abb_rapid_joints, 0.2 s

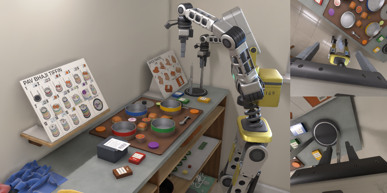R joints 29 108 -43 68 109 -84 -3, 256 -687 196, 1 -1 -100, -52 -86 0, 40. L joints 158 13 -131 67 -25 106 -141, 389 110 507, 0 0 -100, 0 -100 0, 110. Torso joints 477. Base. Camera 346 1722 928, 13 -91 -38, -99 -14 0
T_ROB_R: MoveAbsJ [28.5,107.8,-42.6,67.7,109.2,-83.8,-2.7], vmax, fine, tool0;
T_ROB_R: g_MoveTo 39.8;
T_ROB_L: MoveAbsJ [158.4,12.5,-130.6,67.0,-25.3,106.0,-141.5], vmax, fine, tool0;
T_ROB_L: g_MoveTo 110.0;
Set_torso [477.1];
Set_base [0.0,0.0,0.0];

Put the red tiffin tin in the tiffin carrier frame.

T_ROB_R: MoveAbsJ [27.8,108.4,-38.4,66.6,108.7,-87.9,-2.9], vmax, fine, tool0;
T_ROB_L: MoveAbsJ [158.5,12.6,-130.6,67.0,-25.3,106.0,-141.5], vmax, fine, tool0;
